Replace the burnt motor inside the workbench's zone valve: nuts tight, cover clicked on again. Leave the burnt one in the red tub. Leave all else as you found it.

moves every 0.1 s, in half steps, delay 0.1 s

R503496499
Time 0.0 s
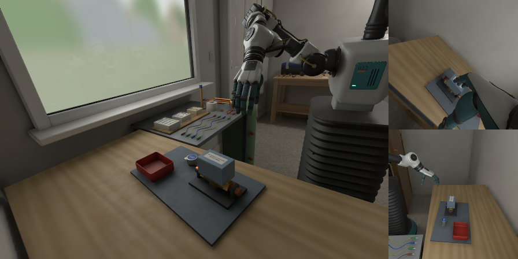C523 R546542389500600500452500412096t515488623i521606624m504606625r487607622l472604602e577470486

R504492500
R503480502e500490504
R503466502499500502500e502472504
R503450502e506452501
R503444502e510440495
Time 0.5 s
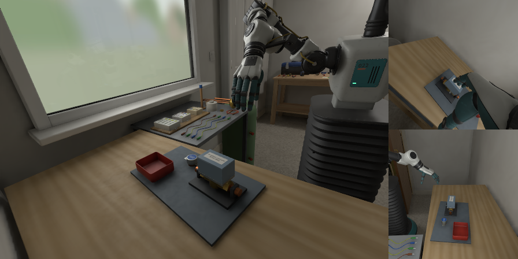C523 R547538389500600500452500412096t515488623i521606624m504606625r487607622l472604602e578467487

R503438502e514434492
R503446499e511438493
R503454499e506448494
R501454498e505452496
R503452499e505450496
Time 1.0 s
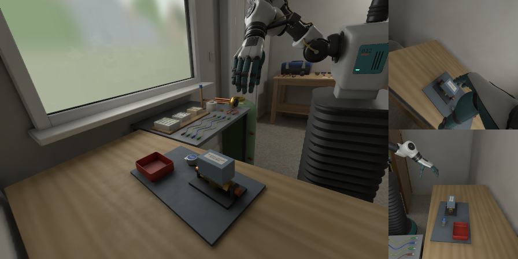C523 R547524389500600500452500412096t515488623i521606624m504606625r487607622l472604602e581450484

R503452499e505450496
R503454499e503452495
R503454499e502454497
R503456499e499454497
R503452499e502452497
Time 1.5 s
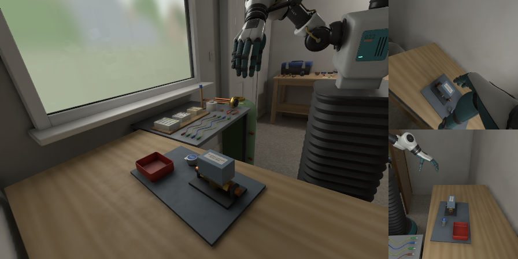C523 R547513389500600500452500412096t515488623i521606624m504606625r487607622l472604602e584437482

R503456499e500454496
R503456499e499456497
R503460499e497458498
R503466499500500500500e491464499
R503480499e490478501
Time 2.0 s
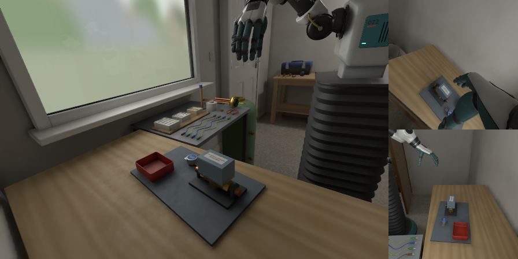C523 R547503389500600500452500412096t515488623i521606624m504606625r487607622l472604602e585424481

hold
hold
hold
R503494499
hold
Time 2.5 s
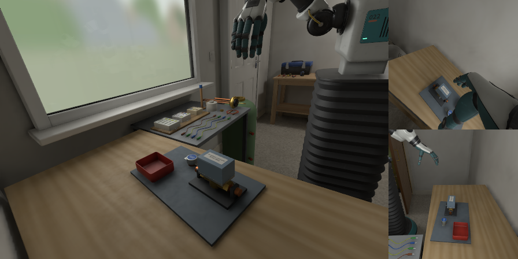C523 R546502389500600500452500412096t515488623i521606624m504606625r487607622l472604602e584421480

hold
B502493506
B506481518
B511467532
B516457543
B518450549
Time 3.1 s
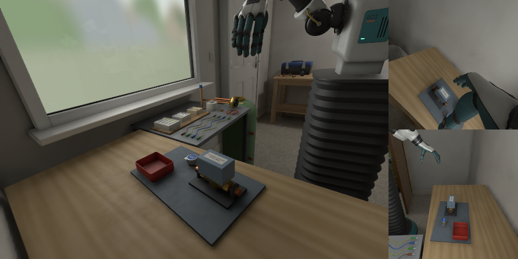C523 R545501384499600500456500410096t515488623i521606624m504606625r487607622l472604602e575422478

B518450549
B516456543
B513465535
B507479521
hold
